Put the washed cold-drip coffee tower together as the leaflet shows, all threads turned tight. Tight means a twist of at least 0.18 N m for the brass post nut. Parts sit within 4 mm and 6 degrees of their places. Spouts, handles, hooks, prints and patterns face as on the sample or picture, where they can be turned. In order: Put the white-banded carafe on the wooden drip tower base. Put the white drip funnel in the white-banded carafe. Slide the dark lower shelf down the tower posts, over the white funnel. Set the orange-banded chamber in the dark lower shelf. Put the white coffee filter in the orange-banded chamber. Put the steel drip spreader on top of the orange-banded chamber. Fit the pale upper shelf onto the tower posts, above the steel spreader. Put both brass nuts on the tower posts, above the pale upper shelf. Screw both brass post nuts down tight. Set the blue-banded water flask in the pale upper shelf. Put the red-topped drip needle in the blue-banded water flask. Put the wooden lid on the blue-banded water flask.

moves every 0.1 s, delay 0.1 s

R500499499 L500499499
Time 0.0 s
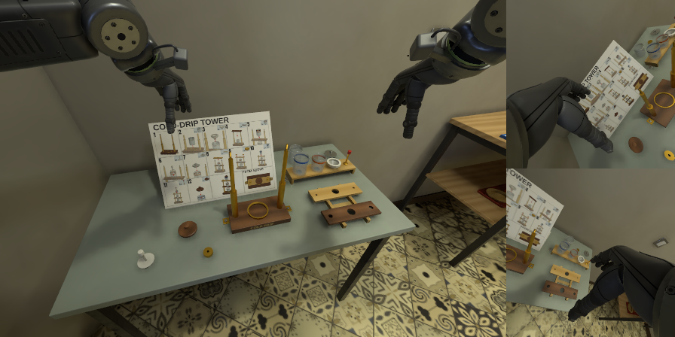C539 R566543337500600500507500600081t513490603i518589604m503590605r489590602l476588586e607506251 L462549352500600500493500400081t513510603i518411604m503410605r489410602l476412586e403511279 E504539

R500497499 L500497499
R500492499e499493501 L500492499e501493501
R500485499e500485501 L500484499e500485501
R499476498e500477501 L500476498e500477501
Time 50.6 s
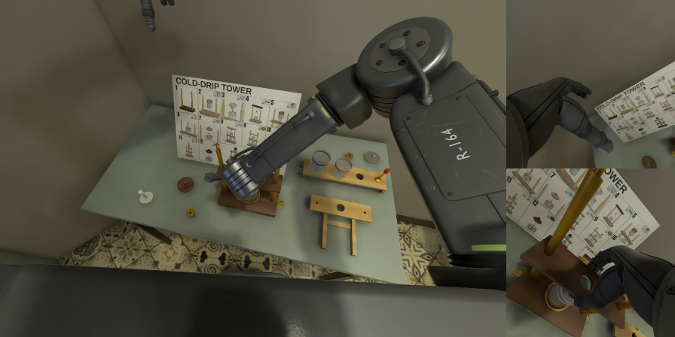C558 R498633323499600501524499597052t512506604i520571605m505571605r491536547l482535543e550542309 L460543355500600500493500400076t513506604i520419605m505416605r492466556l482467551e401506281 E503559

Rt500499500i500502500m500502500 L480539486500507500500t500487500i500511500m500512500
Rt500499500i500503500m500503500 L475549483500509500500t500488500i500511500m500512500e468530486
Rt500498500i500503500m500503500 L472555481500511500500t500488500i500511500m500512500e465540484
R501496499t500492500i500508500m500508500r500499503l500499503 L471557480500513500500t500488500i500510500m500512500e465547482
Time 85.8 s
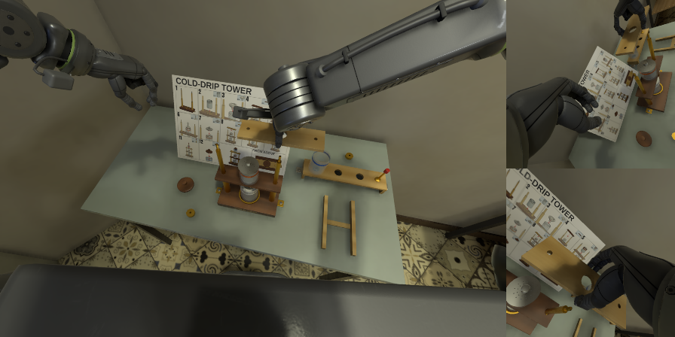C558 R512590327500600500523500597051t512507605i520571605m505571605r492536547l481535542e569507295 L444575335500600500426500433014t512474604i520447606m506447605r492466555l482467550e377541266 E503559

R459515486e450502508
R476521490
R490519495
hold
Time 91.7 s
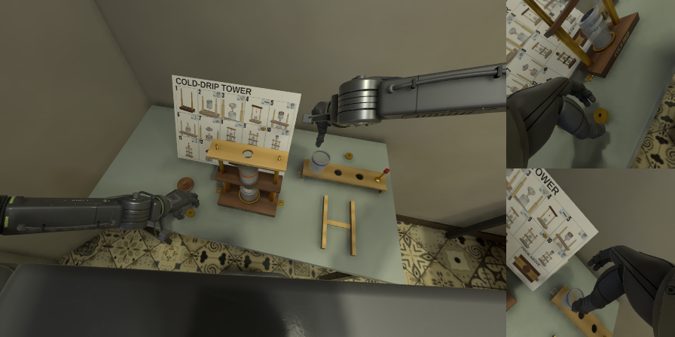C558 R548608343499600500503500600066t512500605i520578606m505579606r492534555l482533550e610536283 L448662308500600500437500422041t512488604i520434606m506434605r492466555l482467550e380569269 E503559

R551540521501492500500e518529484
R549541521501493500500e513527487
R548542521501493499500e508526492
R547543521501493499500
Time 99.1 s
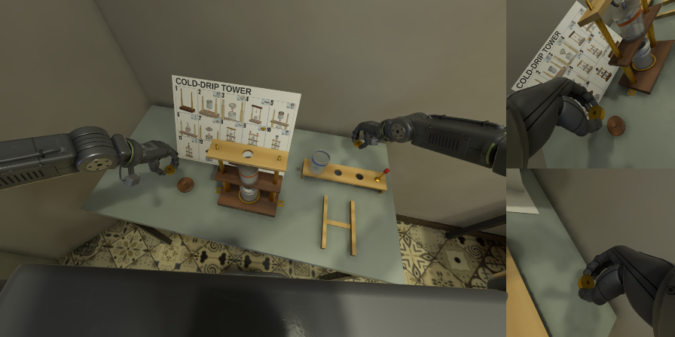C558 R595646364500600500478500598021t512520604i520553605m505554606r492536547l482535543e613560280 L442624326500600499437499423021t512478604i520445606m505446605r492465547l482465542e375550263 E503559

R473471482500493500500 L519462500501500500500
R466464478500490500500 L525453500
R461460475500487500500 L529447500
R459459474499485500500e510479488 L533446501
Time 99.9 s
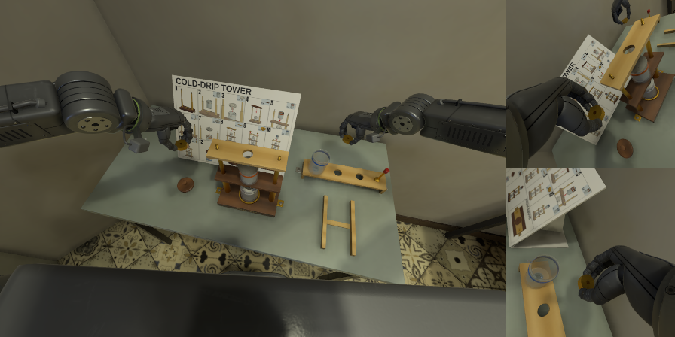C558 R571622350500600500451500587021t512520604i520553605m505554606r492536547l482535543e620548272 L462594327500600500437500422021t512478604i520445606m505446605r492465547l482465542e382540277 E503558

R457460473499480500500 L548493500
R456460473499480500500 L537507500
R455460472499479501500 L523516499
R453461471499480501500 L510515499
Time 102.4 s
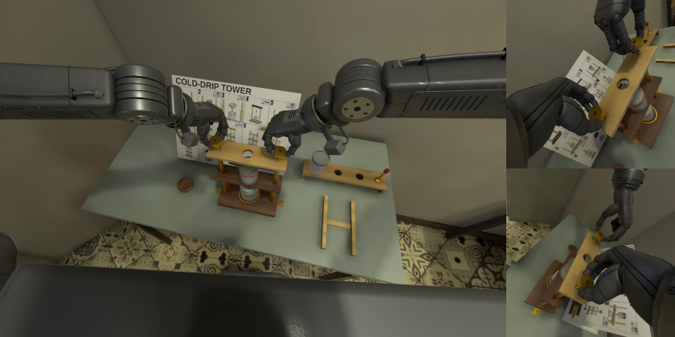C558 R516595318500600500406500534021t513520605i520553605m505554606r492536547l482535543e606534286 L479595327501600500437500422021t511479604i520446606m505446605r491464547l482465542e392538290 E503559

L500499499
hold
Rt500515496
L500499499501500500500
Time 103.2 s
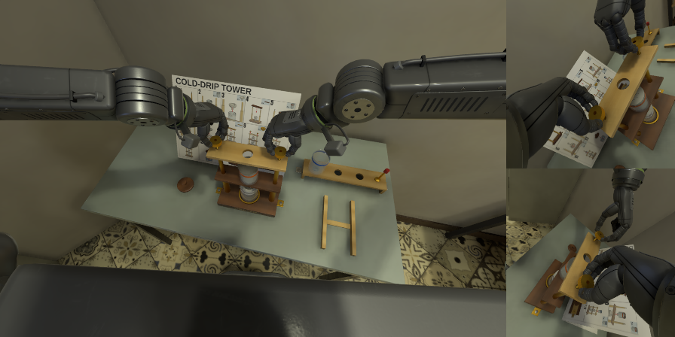C558 R516596318500600501406500534021t512520605i520553605m505554606r492536547l482535543e607534286 L479595328501600502437502422021t512479604i520445606m505446605r491464547l482465542e391538290 E503559

R500505499 L500504499
R500505499 L500505499
R500506498 L501505499
R500506498 L500505499
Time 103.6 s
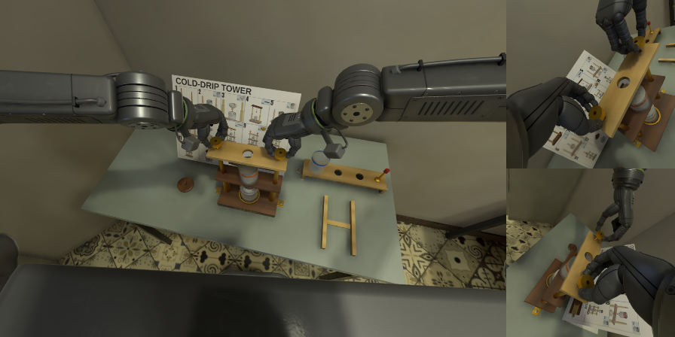C558 R516597318500600501406500534021t512520605i520553605m505554606r492536547l482535543e607535287 L479597328501600503437503422021t512479604i520445606m505446605r491464547l482465542e391540290 E503559

R500506498 L500505499
R500505499 L500505499
hold
hold
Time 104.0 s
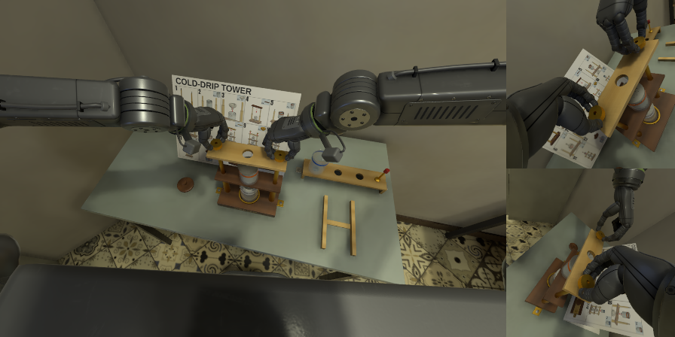C558 R516599318500600501406500534021t512520605i520553605m505554606r492536547l482535543e606536287 L479599328501600503437503423021t512479604i520446606m505446605r491464547l482465542e391540290 E503559

hold
R501502498500519499500t501516495i499492497m500491496e499503501 L500501498500519501500t502483495
R501502498500539499500t502518495m500490496 L500501498500539502500t502481495i498510497m500506498
R500501499501554500500 L500501499500553502500
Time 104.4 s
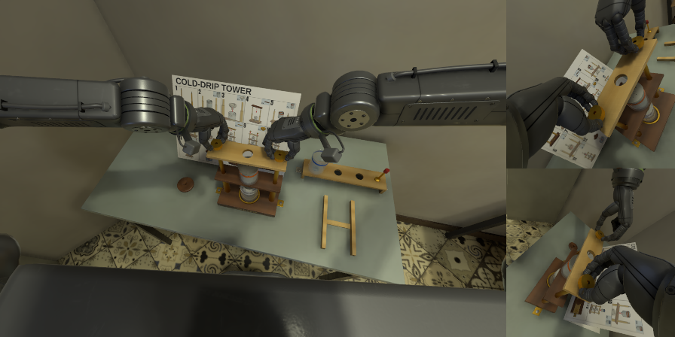C558 R517600318501600500410501545020t510521604i520553605m505555605r492536547l482535543e606537287 L479599328501600502428502430020t512478604i520445606m505446605r491464547l482465542e391540289 E503559

R500501499501559502500t504516496m499488496 L500500499501558501500t502483495i498512496m500508497
R500501499501562502500e471504525 L500500500501560500500
R500501499501564502500e452482531 L500500500501563500500
R499501498501565501500e433454531 L500500499500565500500
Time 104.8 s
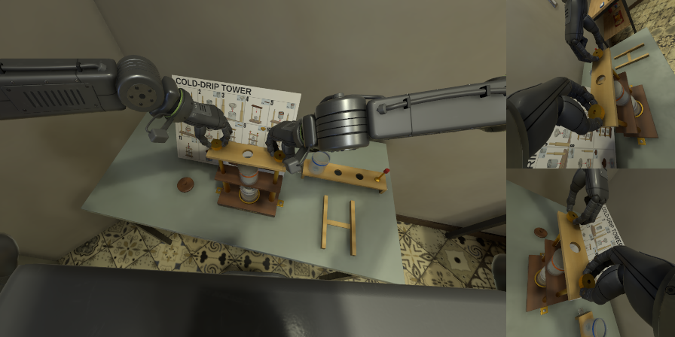C558 R516600318500600500460500592020t511522604i521554605m505556606r492536547l482535543e598537295 L478599328499600503400500490020t513477604i520444606m506445605r491464547l482465542e393541292 E503559

R499501498501565500500e415430522 L500500499500566500500
R500501498501566499500e407427510 L500500498500566500500t499484495e539508533
R501500498501566499500t505515496i498491498m500486495e409439499 L500500498500566500500e546493533
R501500498501553499500e432462495 L499500498500553501500e541485526
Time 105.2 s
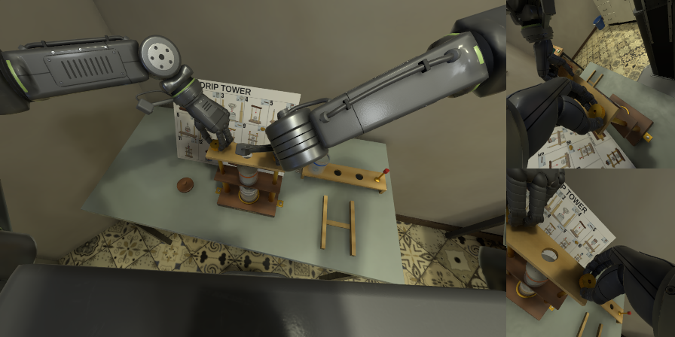C558 R516600318499600500544500590020t511522604i521554605m505556606r492536547l482535543e569515300 L479599328501600503429499570020t513477604i520444606m506445605r491464547l482465542e405544302 E503559

R500500497501532499500 L499499499500532501500
R500500497
hold
hold
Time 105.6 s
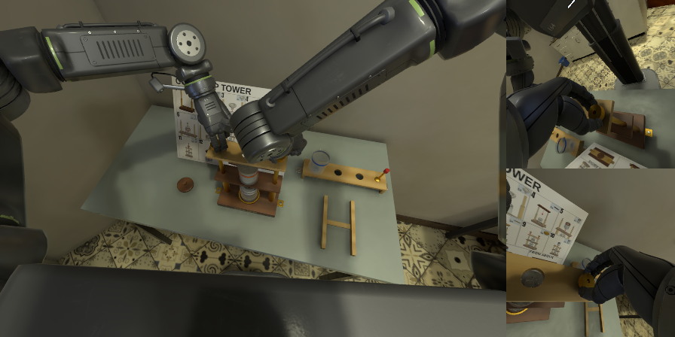C558 R517599318500600502567499575020t513522604i520554606m506555606r492536547l482535543e560510299 L479599328501600502451499587020t512477604i520444606m506445605r491464547l482465542e411540306 E503559

R499499499500500500500 L499499499500500500500
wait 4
R500499499
hold
L500499499
hold
R499500498t500511497i499494498m499493497 Lt500489497i499508498m499505498
Rt500503500i500499500m500498500e496498499 L499500499t500497500i500502500m500501500
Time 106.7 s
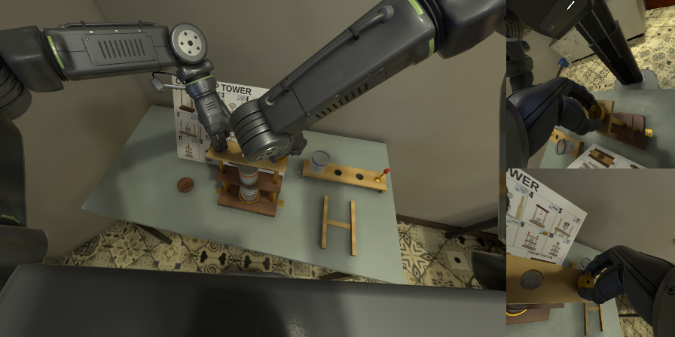C558 R517599319500600502567499575020t513521604i520554606m505555606r492536547l482535543e560510298 L479599328501600502451499587020t512478604i520444606m505445605r491464547l482465542e411540306 E503559

R498501497500494500500t500499500i500501500m500501500e494491495 L499500500501494500500t500501500i500499500m500499500e499493498
R499501497500473500500t501498500i500501500m501501500e505486490 L499501500500473500500t500501500i500499500m501499500
R499501498499452499500t501498500i500502500m500501500e529492491 L499501499500452499500t500502500i500498500m500498500
R500500498499437499500t500497500i500502500m500502500 L499500499500437498500t500503500i500498500m500498500
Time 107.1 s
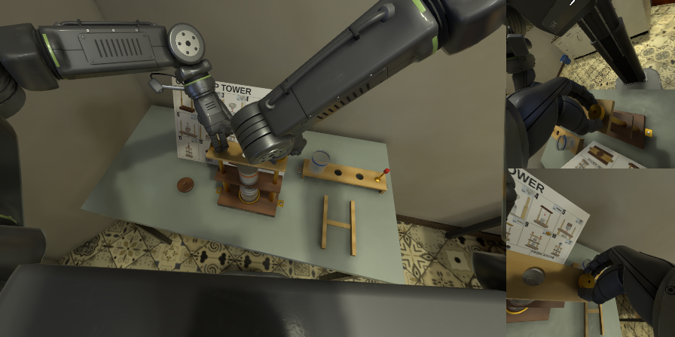C558 R516600318500600502553499585025t513520605i521556606m506557606r492536547l482535543e562506296 L479599328501600503437498577024t512479604i520442606m506443606r491464547l482465542e407538303 E503559

R500500498500432499500t500495500i499507499m500506499r500500501l500500501 L500499499500432498500t500505500i499495499m500495499r500500501l500500501
R501500497500431500500t499497500i499506499m500506498r500499504l500498504e576523487 L501499499500430498500t500504500i499495499m500495499r500500503l500502504e470479469
R501499497500434500500m500504499r500499503l500499503e579537486 L502499499499434497500t501502500i499497499m500496499r500501504l500501503
R503499499501445500500i500501500m500501500r500498505l501498504e567539486 L503498498500445496500i500499500m500499500r501503504l501502505
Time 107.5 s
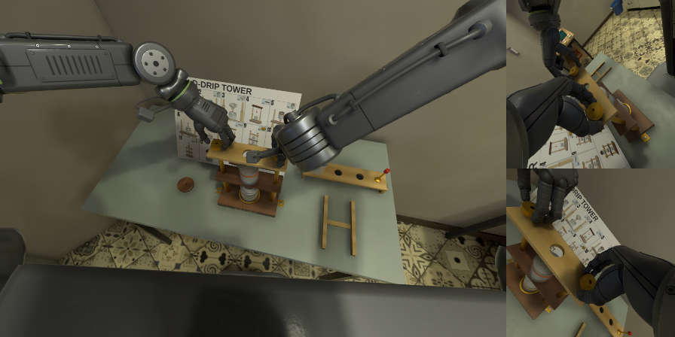C558 R516600318501600500476500597034t513516605i520562605m506563605r492535549l482534545e586512292 L479600328499600503400499508034t512483604i520437605m506437605r491464549l481466545e396532293 E503559

R503499500501455501500t500501500m500499500r500500503l500500502e547530487 L503497498500456497500i500501500r500502505e514450490
R502500500501462501500r500501503l500500502e530519489 L501498497500463498500m500501500l501501503
R500499500500465501500r500500502l500500501 L499499497499466498500
R500499500500468500500l500500501 L500499497499468498500r500500502l500500501
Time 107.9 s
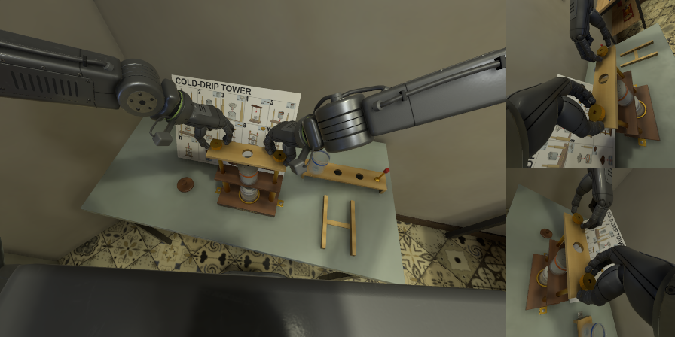C558 R516600318501600501429500570034t513517605i520562605m505563605r492535553l482534548e597519288 L479599328500600503410501456034t513483604i520437605m506437605r491466554l482468549e399517290 E503559

R499499499500470500500e485474496 L500499499500468498500l500500501
R499499500501471500500r500499501l500500501e486482499 L499498501501469499500
R499499502501472500500 L500498501501470499500
R500499502501465500500e525549507 L501499500500464499500
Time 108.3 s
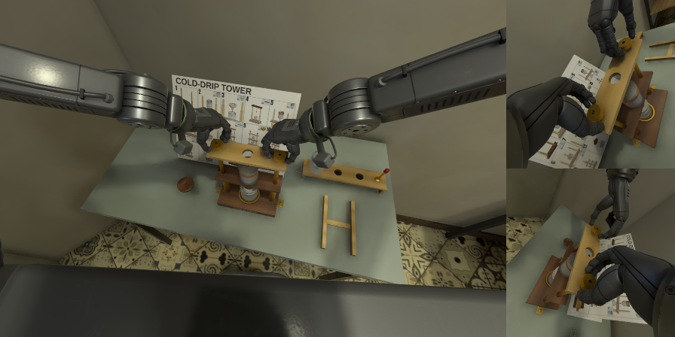C558 R517600318501600501408501540033t513517605i520562605m505562605r492534555l481533549e595514287 L479599328501600502433502426034t513483604i520438605m506437605r491466555l482468550e398523291 E503559

R501500499500454500500l501499501e529575512 L502499500500454498500e521505521
R503500498499443500500 L502499500500443498500
R503499498499436501500 L502499500500436498500e555484532
R500498498499440501500 L500500498500441499500e563471526
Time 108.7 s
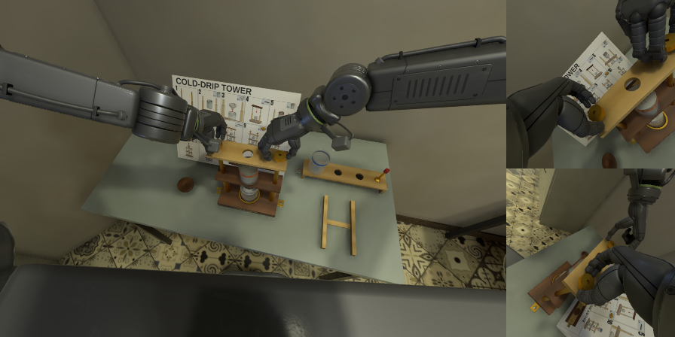C558 R516600319502600501401502486034t513516605i520562605m505562605r492534555l482533550e600536292 L479599328501600502483502402034t513483604i520438605m506437605r491466556l482468550e407523299 E503559

R498498497500460502500 L499499498501461500500
R499499497500480501500
hold
hold
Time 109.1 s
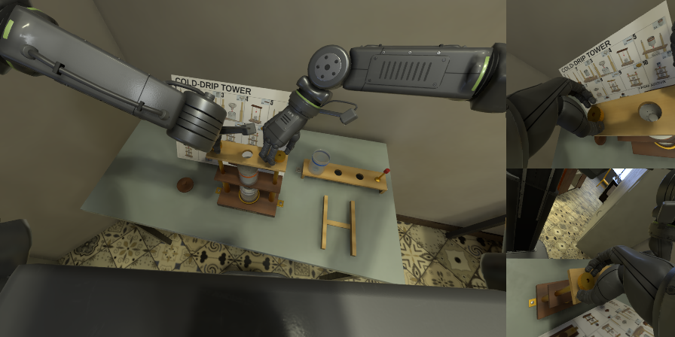C558 R516600318500600501417500444033t513517605i520562605m505562605r492533555l482533550e596540296 L479599328501600503526503404034t513483604i520438605m506437605r491466556l482468550e419517303 E503559

hold
hold
hold
R500498499500501500500t500505500i500496500m500496500 L500500499498500501500t500496500i500503500m500504500e503496500
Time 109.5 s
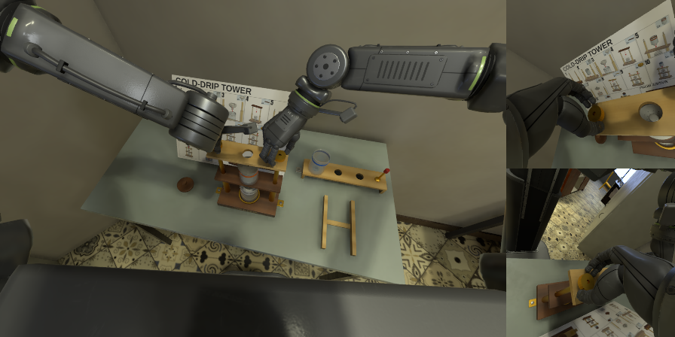C558 R517600318500600501417500444033t513517605i520562605m505562605r492533555l482533550e596540296 L479599328501600503526503404034t513483604i520438605m506437605r491466556l482468550e420517303 E503559

R501497499499503500500t500510500i500490500m500490500 L500500498497502501500t500490500i500509500m500510500e503492498
R501497499499514500500t500503500i500499500m500499500 L499499498497514501500t500489500i500511500m500511500
R501498499500528500500t500507498i500498499m500498499r500500499l500500499 L500499498498528500500t500498500i500499500m500499500
R500499499500544499500t501513496i499497498m500497498r500500498l500500498e519481482 L500500498499544500500t500493497i500498499m499499498r500500498l500499499e452522484
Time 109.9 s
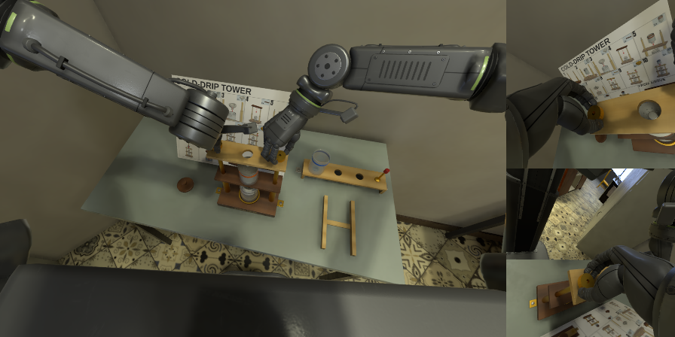C558 R517599318500600500410500456025t512521605i520558605m506558605r492533555l482533550e598539294 L479599328500600499513499401023t513479605i520444606m506444606r491466556l482468550e417515300 E503559

R499499499500554500500t502516495i499493498m499494498r500500497l501500498 L499500498500554500500t500486495i499501498m499503497l501500498e438541479
R498498499500553501500l501500498 L498499499501554499500t500484495i499505499m499506498r500500497e442542476
R498498499501549501500t503515496i499491499m499492498r500500498l501500498 L497499501501549499500t500485496i499507499m500508498l501499498e455532477
R499498498500544501500m500493498r500500498l500500498e489457491 L498499501501545499500m500509498r500500498l501500498e470522480
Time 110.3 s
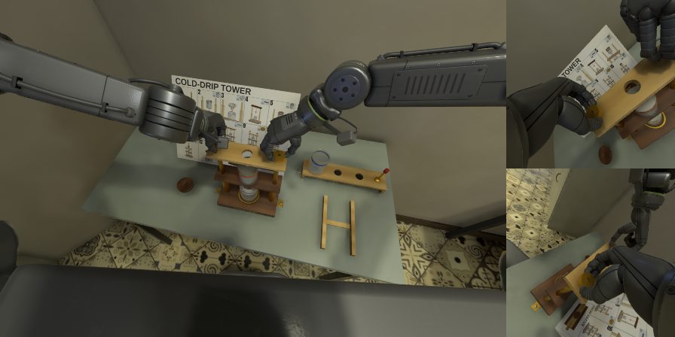C558 R517600319501600500400501510021t512523604i520557605m505557604r492533553l483533548e602527288 L479599327499600499459499409021t515476604i519443605m505442605r492466553l482467548e399527294 E503559

R499499497499543500500i499492498r500500498l500500498e496482496 L498499501500544499500r500500498e478517485
R499499498499543500500r500500498l500500498e504509501 L498499501500544499500t497485495r500500498l500500498
R499499499500546501500 L499499501500545499500r500500498l500500498e491510495
R499498499502550501500t505516495r500500498l500501498 L500499501501548499500e494522501
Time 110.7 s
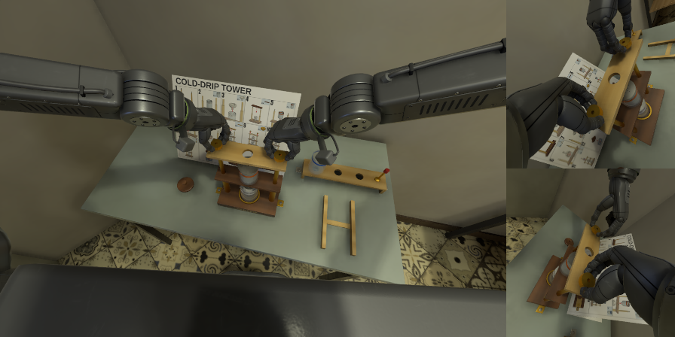C558 R517600318501600499422502563021t510524604i520557605m505557605r492533550l482533545e601525287 L479599327498600499415498447020t517476604i519443605m505443605r492467551l482467546e393531290 E503558

R499498500502554501500 L499499501501552498500t495485495i499507498r500500498l500500498
R498498500501558500500e466501525 L499499501500557498500
R498499500501561500500e448484528 L500499501499561498500
R498499500501562499500t504515496m500492497r500501499l500501499e429462523 L500499501499563498500t494486495r500499499l500499499
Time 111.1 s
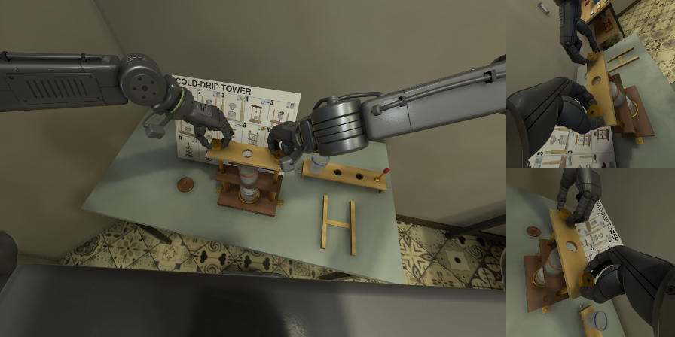C558 R517599318500600499469501595021t511524604i520557605m505557605r492533549l482534544e592526295 L478599328498600500400498500020t517476604i520443605m505443605r492467549l482467544e395540294 E503559

R499499500501562499500e418449513 L500498500499562498500
R500498500501551499500e427454503 L501498500499551498500
R500498500501538499500e445467498 L501498500499538499500e527502520
R500498500501528499500t505516495r499501499l500501500e460478496 L502499500500528500500r500499499l500499500e522495515
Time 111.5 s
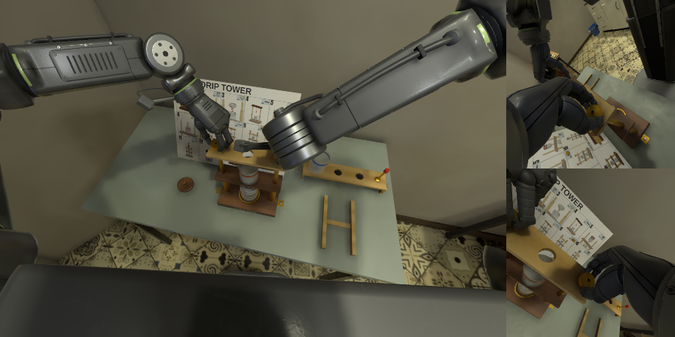C558 R517599318499600500534500594021t511524604i520557605m505557605r492534548l482535543e569511298 L478599328500600500422500563020t515476604i520443605m505443605r492466548l482466543e405543302 E503559

R500498499500524499500e466483495 L502499500500523500500e521489512
R500498499500522499500e469485495 L502498500500521500500e521487511
R500498500500521499500e472487494 L502498500500520500500e520487510
R500498500500515499500t505516495r500501500 L502498499500515500500
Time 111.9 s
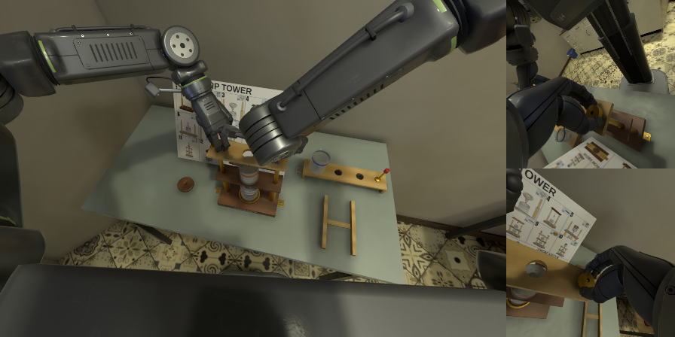C558 R517599318500600500559500581021t511524604i520557605m505557605r491535547l482535543e558506296 L478599328500600500442501582020t514476604i520444605m505443605r492465547l482465543e411540306 E503559

hold
hold
R500498499500501500500
hold
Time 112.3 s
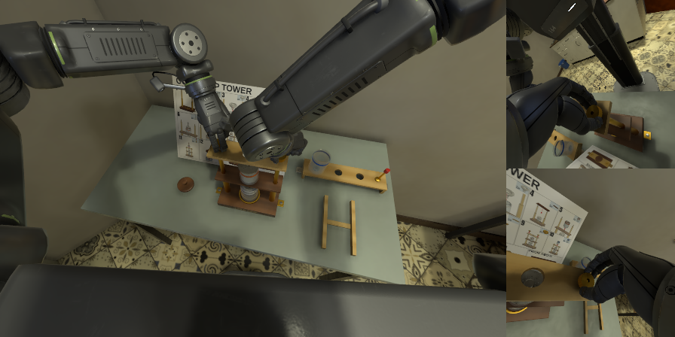C558 R517599318500600500567499574021t512523604i520557605m505557605r491536547l482535543e556505296 L478599328501600500451501587020t514476604i520444605m505443605r492465547l482465543e413539306 E503559

hold
Rt503509498i499495499m500496499 Lt497492498i500504499m500505498r500499500e503496501
R501498500500497500500t500501500i500499500m500499500 L502499499500497501500t500499500i500501500m500501500r500500499
R501499500500478500500t500499500i500501500m500501500e512495496 L503499499500478501500t500501500i500499500m500499500r500501500e489492492
R501499500499456500500t500499500i500502500m500502500e534499496 L502499499500456501500t500501500i500498500m500498500r500501500
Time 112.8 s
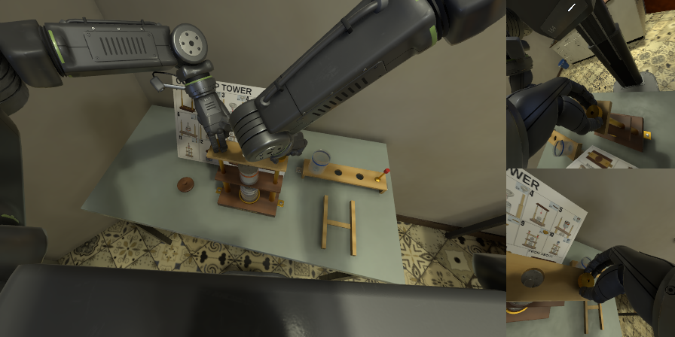C558 R517599318500600501561500579024t511521605i520557605m505557605r491536547l482535543e557504295 L479599328500600500445500583023t514477604i520443605m505442606r492465547l482465543e412537306 E503559

R501499498499439499500t500499500i500503500m500503500e553505495 L501499499500439500500t499502500i500498500m500498500
R501499497500433500500t500499500i500503500m500503500e569515494 L501499499500433500500t500502500i500497500m500497500
R501499497500432500500t500498500e581531492 L501499499500432500500t500503500i499497500m500497500
R502499498500434500500t500497499e585544489 L502498499500433500500m500498500e477479472
